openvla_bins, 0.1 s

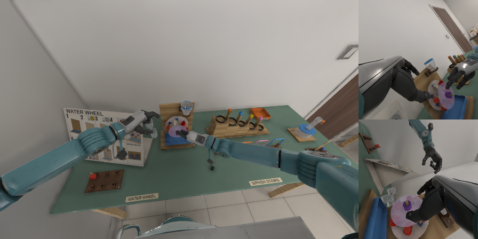R 19 81 644, -55 -10 83, -74 -41 -54, 39, tips 15 10 125, 15 83 126, 6 44 74. L -111 20 525, 51 21 83, -42 91 3, 37, tips 15 -11 125, 15 -83 126, 7 -44 74. Base. Head -6 46. Camera 1445, 0 -69 -72

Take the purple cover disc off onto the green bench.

125 127 133 128 128 128 87 128 129 128 128 127 128 128 128 128 128 128 128 128 128 128 99 128 128 128 128 128 128 128 128 128 128 128 128 128 128
